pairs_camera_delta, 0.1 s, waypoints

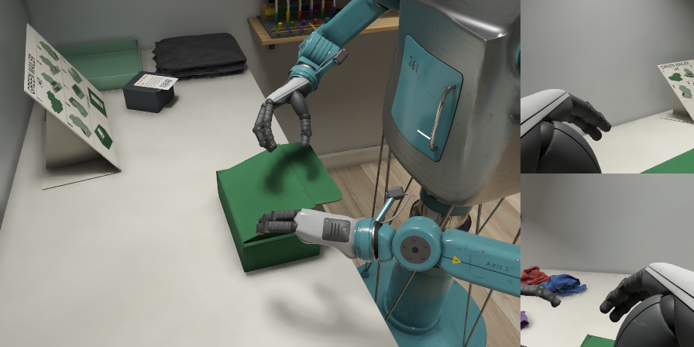R 54 -60 877, 13 97 -20, -95 7 -30, 51, tips 15 14 124, 21 80 126, 4 80 125. L 47 98 790, -48 20 85, 86 27 43, 78, tips 15 0 124, 21 -93 125, 4 -93 126. Base. Camera 722, -1 -78 -62

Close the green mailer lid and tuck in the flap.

R: position x=+0 y=+0 z=+0 rotation rx=+0.3 ry=+0.1 rz=+0.1 grip=+1 thumb thumb_x=-1 thumb_y=-1 thumb_z=+0 index index_x=+0 index_y=+0 index_z=+0 middle middle_x=+1 middle_y=+0 middle_z=+0 | L: position x=+33 y=-14 z=+29 rotation rx=+13.1 ry=-5.0 rz=+18.3 thumb thumb_x=+0 thumb_y=+0 thumb_z=+0 index index_x=+0 index_y=+0 index_z=+0 middle middle_x=+0 middle_y=+0 middle_z=+0 | base forward=+1 left=+0 turn_left=+0.0
